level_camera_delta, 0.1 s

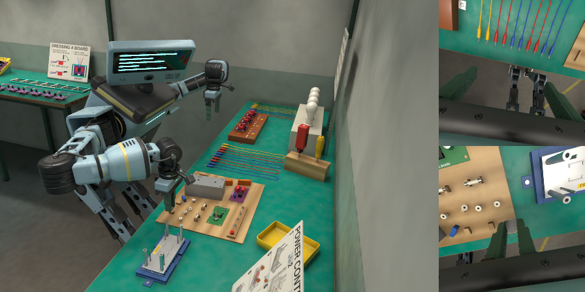R -141 655 885, 0 100 0, -32 0 -95, 18. L -10 521 1444, 1 100 0, -31 1 -95, 110. Base. Camera 732, 2 43 90, 100 -4 0

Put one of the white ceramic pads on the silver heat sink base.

R504479453500500500495 L500500500 B500500500
